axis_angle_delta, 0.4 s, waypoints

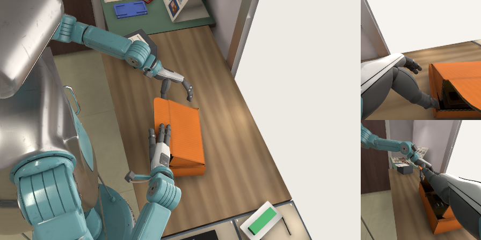R 298 -65 921, -26 56 -79, 76 63 19, 30, tips 57 104 74, 27 143 97, 4 155 101. L 479 112 876, -4 -58 -81, -100 0 5, 85, tips 17 4 124, 21 -96 125, 4 -96 125. Base. Camera 148 -522 1883, 26 47 -84, 92 -39 6

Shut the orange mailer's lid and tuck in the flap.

right position: -0.9 1.8 -4.9; rotation: -0.55 -0.83 -0.01 10.5; gripper: 2.9; thumb: -0.1 0.0 0.0; index: 0.0 0.0 0.0; middle: 0.0 -0.2 0.2
left position: 0.0 0.1 -0.9; rotation: 0.48 -0.88 0.07 1.4; gripper: 7.0; thumb: -1.4 -1.1 0.0; index: -0.1 -0.1 0.1; middle: 0.0 0.0 0.0
base: 0.0 0.0 0.0
